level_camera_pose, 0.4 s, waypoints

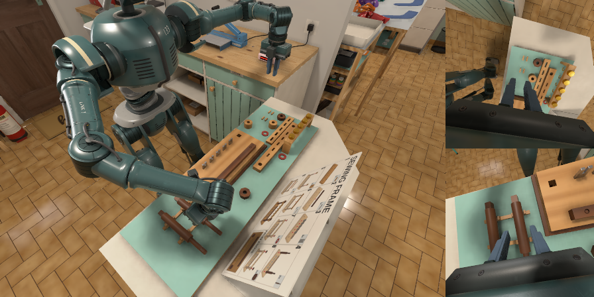R -97 635 327, -39 87 30, 63 1 78, 42. L 200 471 868, 0 100 0, 78 0 -63, 18. Base. Camera 712, -1 74 68, 100 2 0
R476659332461587530563501578042 L550618467500600500578500437018 B500500500

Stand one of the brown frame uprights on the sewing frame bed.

R474667334461586532563500578042
